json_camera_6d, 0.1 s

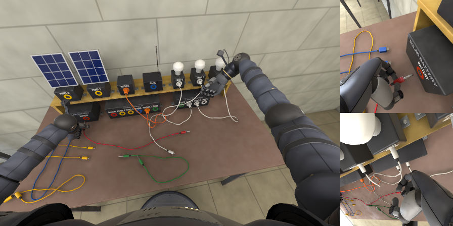R 156 -104 669, -84 54 -10, 9 31 95, 7, tips 17 31 106, 18 62 108, 7 44 74, -10 40 66, -21 39 60. L -467 89 724, 23 14 96, 93 -33 -17, 1, tips 19 -35 106, 19 -56 108, 7 -45 61, -10 -44 55, -22 -42 50. Base. Head 0 53. Camera 656, 0 -61 -80
{"right": {"position": [0.156, -0.104, 0.669], "rotation": [-0.542, -0.783, 0.305, 0.090, 0.307, 0.947], "gripper": 0.007, "thumb": [0.017, 0.031, 0.106], "index": [0.018, 0.062, 0.108], "middle": [0.007, 0.044, 0.074], "ring": [-0.010, 0.040, 0.066], "little": [-0.021, 0.039, 0.060]}, "left": {"position": [-0.467, 0.089, 0.724], "rotation": [-0.298, -0.932, 0.208, 0.927, -0.334, -0.169], "gripper": 0.001, "thumb": [0.019, -0.035, 0.106], "index": [0.019, -0.056, 0.108], "middle": [0.007, -0.045, 0.061], "ring": [-0.010, -0.044, 0.055], "little": [-0.022, -0.042, 0.050]}, "base": [0.000, 0.000, 0.000], "head": [0.000, 0.920]}

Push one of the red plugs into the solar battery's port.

{"right": {"position": [0.156, -0.104, 0.669], "rotation": [-0.542, -0.783, 0.305, 0.090, 0.307, 0.947], "gripper": 0.007, "thumb": [0.018, 0.031, 0.106], "index": [0.018, 0.062, 0.108], "middle": [0.007, 0.044, 0.073], "ring": [-0.010, 0.040, 0.066], "little": [-0.021, 0.039, 0.060]}, "left": {"position": [-0.468, 0.085, 0.725], "rotation": [-0.276, -0.925, 0.261, 0.928, -0.327, -0.180], "gripper": 0.000, "thumb": [0.020, -0.045, 0.101], "index": [0.021, -0.046, 0.101], "middle": [0.007, -0.046, 0.063], "ring": [-0.010, -0.044, 0.055], "little": [-0.022, -0.042, 0.050]}, "base": [0.000, 0.000, 0.000], "head": [0.000, 0.920]}
